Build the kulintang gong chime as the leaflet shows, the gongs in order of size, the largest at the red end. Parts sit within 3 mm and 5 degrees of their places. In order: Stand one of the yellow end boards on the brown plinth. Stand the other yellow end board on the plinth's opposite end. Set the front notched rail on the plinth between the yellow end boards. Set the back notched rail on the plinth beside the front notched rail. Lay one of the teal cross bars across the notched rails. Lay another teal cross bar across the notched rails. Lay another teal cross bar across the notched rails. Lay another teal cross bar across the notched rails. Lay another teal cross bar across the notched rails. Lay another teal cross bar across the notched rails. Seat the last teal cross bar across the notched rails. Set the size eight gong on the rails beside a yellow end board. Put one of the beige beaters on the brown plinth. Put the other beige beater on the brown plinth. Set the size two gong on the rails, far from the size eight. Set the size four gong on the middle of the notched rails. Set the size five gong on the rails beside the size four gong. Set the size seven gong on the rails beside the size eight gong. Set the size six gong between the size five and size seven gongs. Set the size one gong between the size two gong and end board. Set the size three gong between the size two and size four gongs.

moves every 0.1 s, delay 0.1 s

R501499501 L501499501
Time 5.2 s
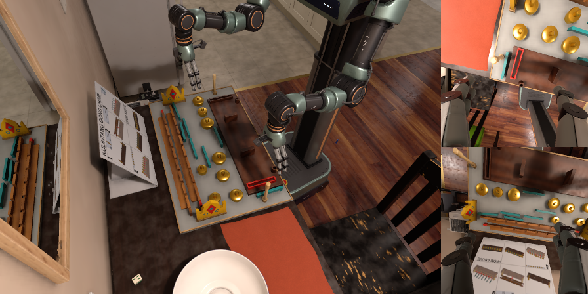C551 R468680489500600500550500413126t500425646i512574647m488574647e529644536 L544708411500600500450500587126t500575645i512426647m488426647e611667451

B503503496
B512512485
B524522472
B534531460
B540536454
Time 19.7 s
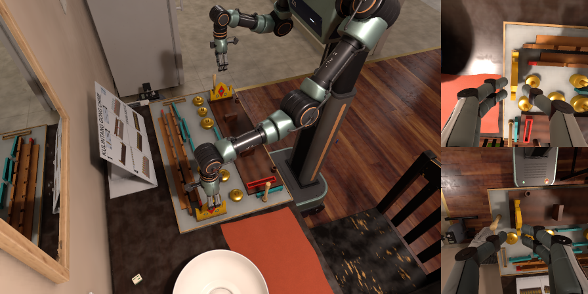C551 R500708544501600495530495405023t500479645i512519646m488519646e570672578 L491730379500600500470500595023t500521646i512481646m488481646e561655415

L501515501i500504500m500504500
L502512501499500501500t500494500i500504500m500504500
L501505500t500494500i500504500m500504500
Lt500495500i500504500m500504500
Lt500495500i500504500m500504500
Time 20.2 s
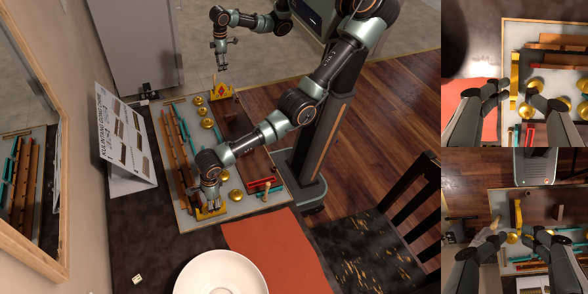C551 R500708544501600495530495405023t500479645i512519646m488519646e570672578 L491736380500600500470500595011t500514646i512485646m488485646e559654415

Lt500499500i500502500m500502500
Lt500491496i500505498m500505498
Lt500483492i500512495m500512495
L501498501t500477487i500517492m500517492
L501492501t500479489
L501485501t500479489i500517493m500517493
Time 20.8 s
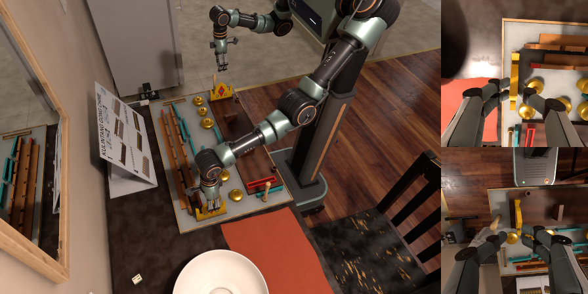C551 R500708544501600495530495405023t500479645i512519646m488519646e570672578 L491736379500600499470500595007t500511645i512487646m488487646e559654415

L504475502
L510470506
L523475514
L537486523
L548495530500500499500
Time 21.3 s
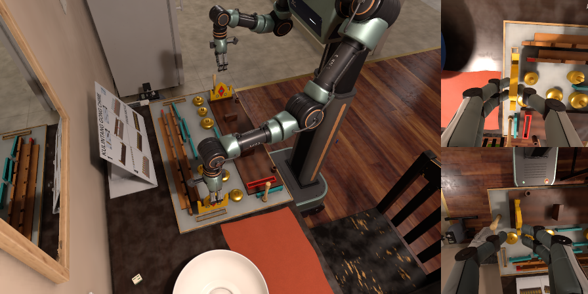C551 R500708544501600495530495405023t500479645i512519646m488519646e570672578 L495724382499600499470501595006t500510645i512487646m488487646e568660416

L555498535
L556499536
L556500536
L554500535500500499500
L551501533
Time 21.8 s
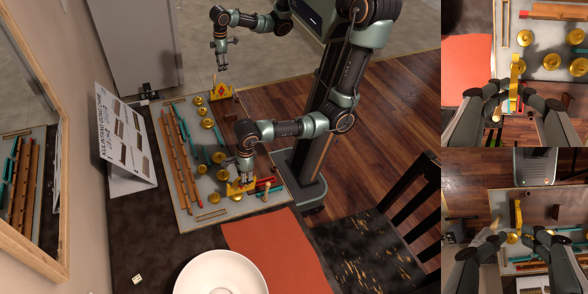C551 R500708544501600495530495405023t500479645i512519646m488519646e570672578 L522723399499600498470501595006t500510645i512487646m488487646e598671424

L542503527
L531506520
L517506511500500499500
L506505504
L501503501
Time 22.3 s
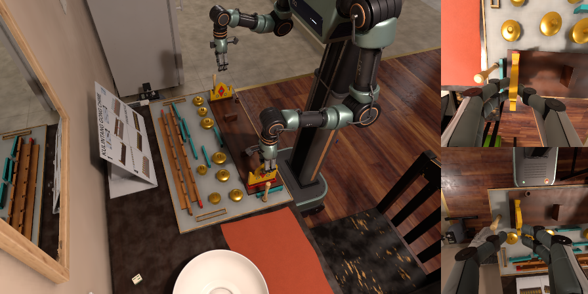C551 R500708544501600495530495405023t500479645i512519646m488519646e569672578 L541725412500600498470502595006t500510645i512487646m488487646e617672432

L501501501
hold
hold
hold
L501500501499500500500
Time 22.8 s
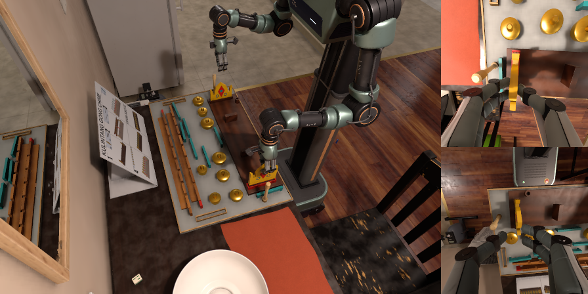C551 R500708544501600495530495405023t500479645i512519646m488519646e570672578 L541726412501600498470502595006t500510645i512487646m488487646e618672433

L500502501498500500500
L501503501
L501505501
L501507501
L501508500
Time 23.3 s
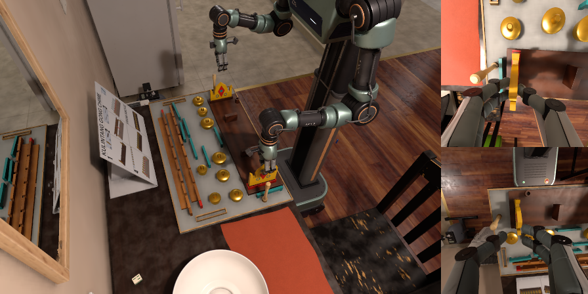C551 R500708544501600495530495405023t500479645i512519646m488519646e569672578 L541728412501600496470504595006t500510645i512487646m488487646e617672435

L501507500
L501506500
L501504500
hold
hold
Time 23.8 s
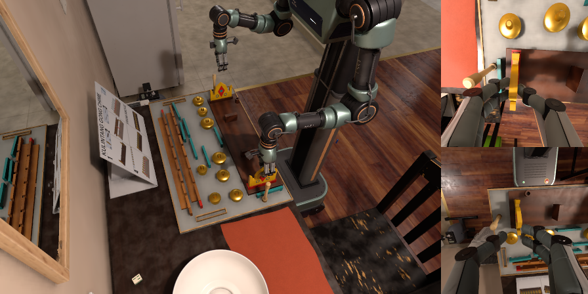C551 R500708544501600495530495405023t500479645i512519646m488519646e569672578 L541732412501600496470504595006t500510645i512487646m488487646e617672435

hold
Lt500490496i500509497m500509497
L501498501t500499500i500501500m500501500
Lt500502500i500499500m500499500
Lt500502500i500497500m500497500
L501499500t500503499i500496499m500496499
L501498500t500507500i500494500m500494500
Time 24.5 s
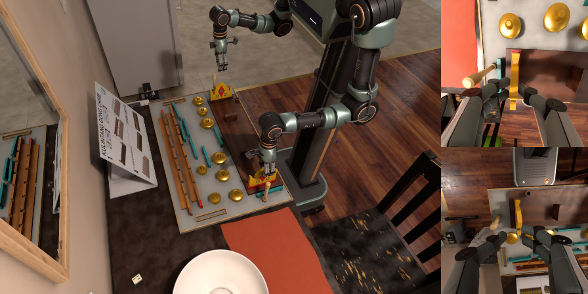C551 R500708544501600495530495405023t500479645i512519646m488519646e569672578 L541732412501600496470504595011t500513646i512485647m488485647e617672436

L501493500t500507500m500496500
L501486500i500498500
L501472500
L502461500
L503455498
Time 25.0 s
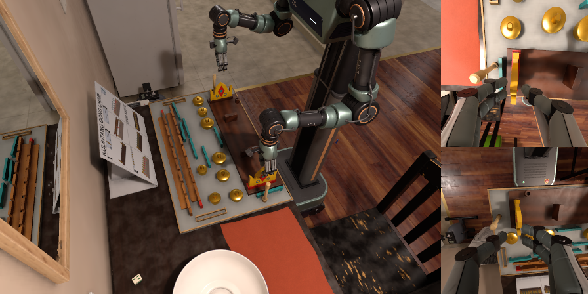C551 R500708544501600495530495405023t500479645i512519646m488519646e569672578 L541726412501600496470504595023t500520646i512481646m488481647e618672434

L505458496
L506471497
L505485498
L503495499
hold
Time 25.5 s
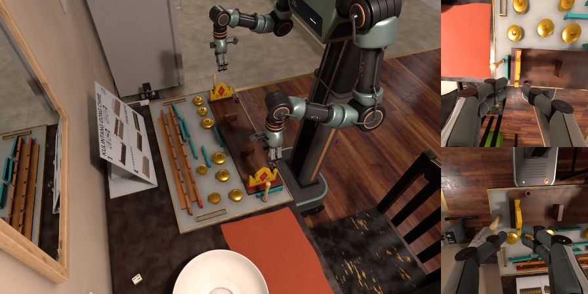C551 R500708544501600495530495405023t500479645i512519646m488519646e569672578 L543708411501600496470504595023t500520646i512481646m488481647e618670425

hold
hold
hold
B500500502
B499499508
B498498518
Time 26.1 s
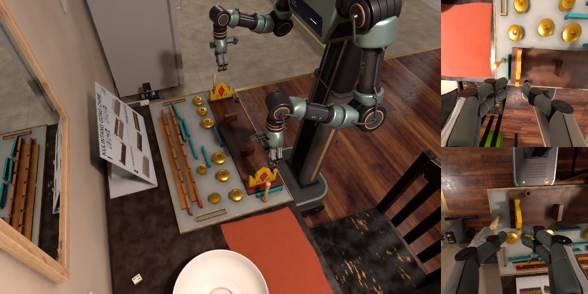C551 R500708544501600495531495405023t500479645i512519646m488519646e569672578 L543708411501600496469504595023t500520646i512481646m488481647e619670425

B497497528
B496497537
B495496545
L501499500 B494495554
B494494561
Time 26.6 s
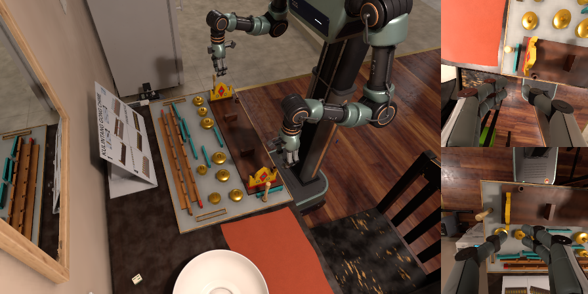C551 R498708533502600495542495410023t500479645i512519646m488519646e563672576 L557708406501600496458504591023t500520646i512481646m488481647e629670429

B493493568
B492492573
B492492576
B492492579
B492492582
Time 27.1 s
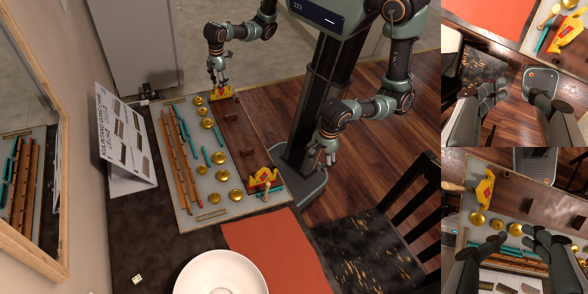C551 R497708510503600496564495424023t500479645i512519646m488519646e550672569 L588708403502600497436504576023t500520646i512481646m488481647e650670443

B491492584
B491492584
B491491582
B492491579
B492492577
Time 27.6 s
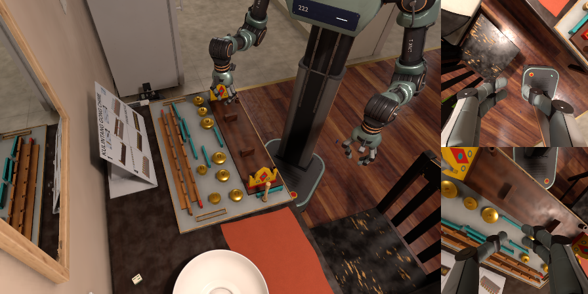C551 R504708484504600497584495446023t500479645i512519646m488519646e537672556 L622708410503600498416503554023t500520646i512481646m488481647e670670466

B493493572
B493494565
B494494559
B495495551
B496496544
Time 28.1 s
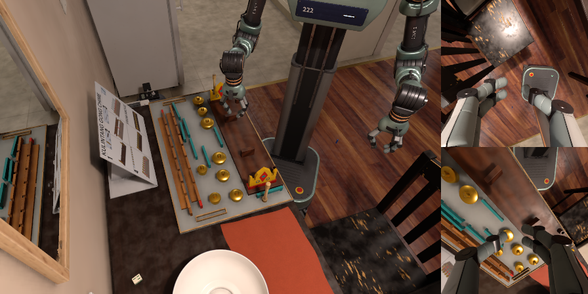C551 R515708466505600498595495469023t500479645i512519646m488519646e529672543 L648708422503600498405504531023t500520646i512481646m488481647e680670490

B496497535
B497497525
B498498516
hold
hold
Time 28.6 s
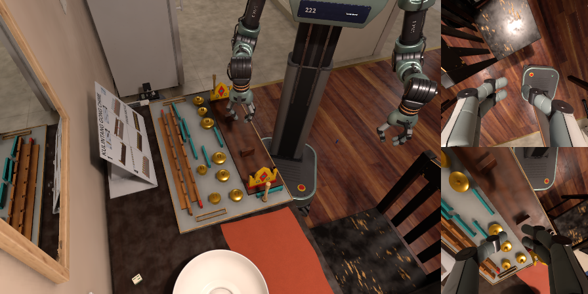C551 R520708459505600498597495478023t500479645i512519646m488519646e526672536 L657708429504600499402504522023t500520646i512481646m488481647e683670501

hold
hold
hold
hold
R493499501500498500500t500502500i500499500m500499500
R484500500500496500500t500509497i500494498m500494498
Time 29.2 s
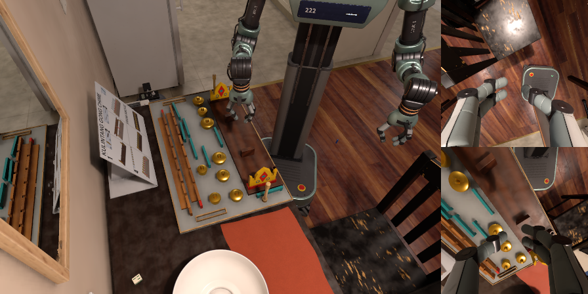C551 R520708459505600498597495478023t500479645i512519646m488519646e526672536 L657708429504600499402504522023t500520646i512481646m488481647e683670501

R469505500500493501500t500502500i500499500m500498500
R456512500500490501500t500509497i500493498m500492498
R448524500500487501500t500498502i500500501m500500501
R443535499500486501500t500504499i500497499m500497499
R443542499500486502500t500496502i500502501m500502501
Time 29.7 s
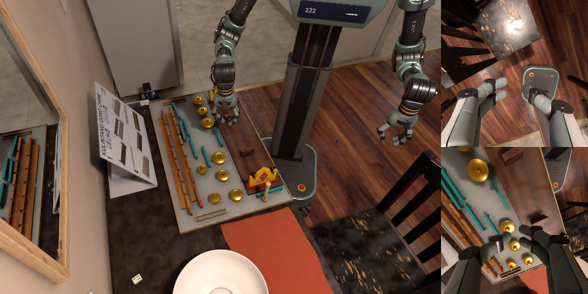C551 R503714459504600500600496493010t500487644i512514645m488514645e505665537 L657708429504600499402504522023t500520646i512481646m488481647e683670501

R444544499499486502500i500501501
R444545500499486502500
R446542500499486502500
R452536500499488502500
R460530499499490502500
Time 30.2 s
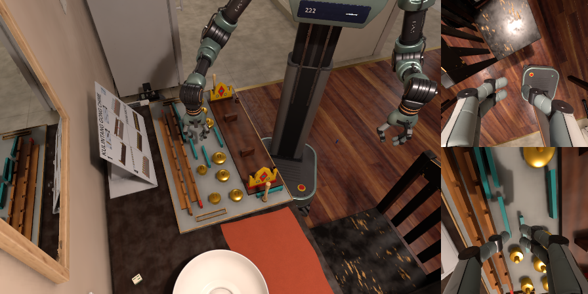C551 R472737458502600501598498518016t500483645i512516647m488515646e496661531 L657708429504600499402504522023t500520646i512481646m488481647e683670501

R473521499499492502500
R486512500500495502500
R494505501
hold
hold
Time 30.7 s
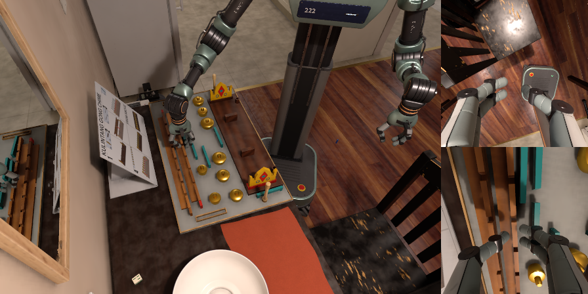C551 R459747457500600501595500530016t500483645i512516647m488515646e495660522 L657708429504600499402504522023t500520646i512481646m488481647e683670502

R501499500499500500500
R501499500
hold
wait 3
R501498501
hold
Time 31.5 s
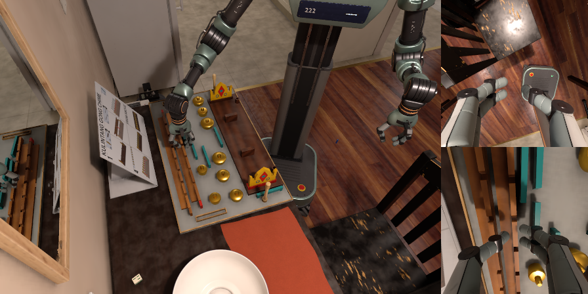C551 R459747457500600500595500530016t500483645i512516647m488515646e495660522 L657708429504600499402504522023t500520646i512481646m488481647e683670501

R501499501
hold
hold
R501503501
R501507500501499500500
R501510500
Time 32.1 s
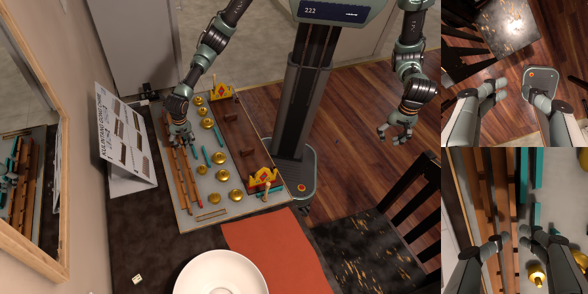C551 R459749458500600500595500530016t500483645i512516647m488515646e495661522 L657708429504600499402504522023t500520646i512481646m488481647e683670501

R501511499500500500500t500504500i500496500m500497500
R501510500t500505500i500495500m500496500
R501507501t500505500i500495500
R501503501t500505500i500495500m500496500
Rt500500499i500495500m500496500
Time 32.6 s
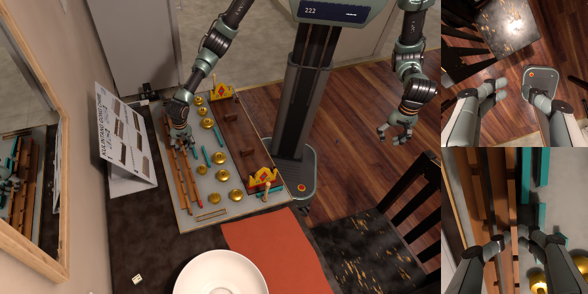C551 R459754457500600501595500530008t500487646i512512647m488512646e497662518 L657708429504600499402504522023t500520646i512481646m488481647e683670501

Rt500501499i500499499m500501500
Rt500509496i500493497m500495498
Rt500518492i500488494m500489495
Rt500524488i500483492m500484493
Rt500522489
R500493501t500521489
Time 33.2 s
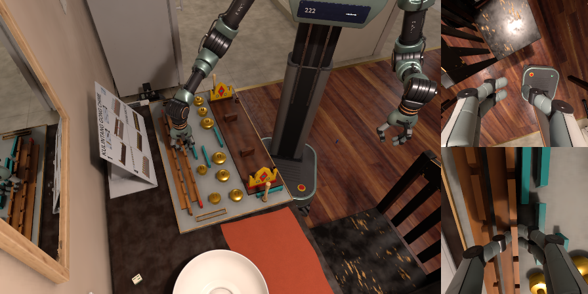C551 R459754457500600501595500530004t500489645i512511646m488511646e497662518 L657708429504600499402504522023t500520646i512481646m488481647e683670501

R500486500m500484493
R500474500
R502463502
R509456504
R520451507
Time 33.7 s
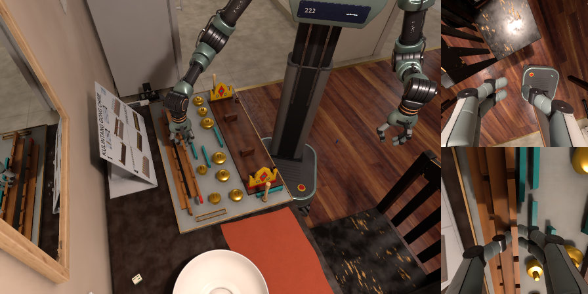C551 R460742457500600500595500530004t500489645i512511646m488511646e494660524 L657708429504600499402504522023t500520646i512481646m488481647e683670501

R535452511500500499500
R549454515501500498500
R557466517501500497500
R558480518
R560490518501500497500
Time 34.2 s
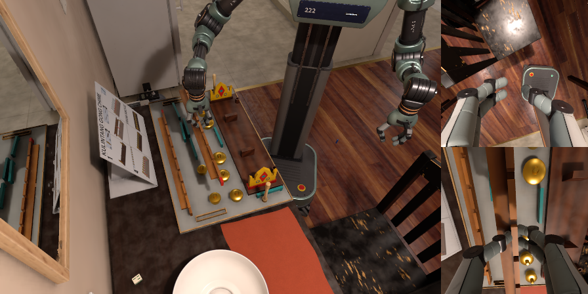C551 R481721464502600501595498531004t500489645i512511646m488511646e489654541 L657708429504600499402504522023t500520646i512481646m488481647e683670501

R560496518
R558499517500500498500
R558499518500500498500
R557499518501500498500
R553499516501500498500
